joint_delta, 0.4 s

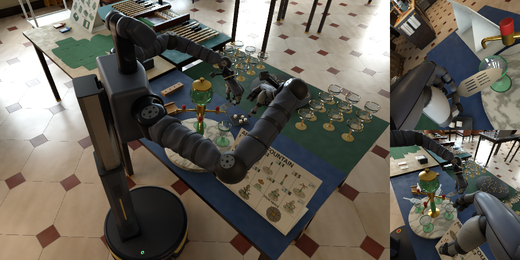R joints 102 69 -77 92 137 -91 -13, 430 -280 521, -42 27 -87, 54 84 0, 80, tips 15 -1 125, 24 94 125, 6 94 125, -10 41 66, -22 39 59. L joints 84 32 -100 77 118 -45 -44, 587 70 217, -5 -6 -100, -27 96 -4, 0, tips 18 -35 106, 19 -55 108, 7 -44 67, -10 -41 60, -21 -41 54. Torso joints 779. Base. Camera -109 -940 1193, 30 65 -70, 91 -41 2

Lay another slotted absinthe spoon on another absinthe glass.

R499501500501500501499501t500500500i500500500m500500500r500500500l500500500 L427334572311566303214501t500496499i500505498m500500499r500500499l500500499 T501 B500500500
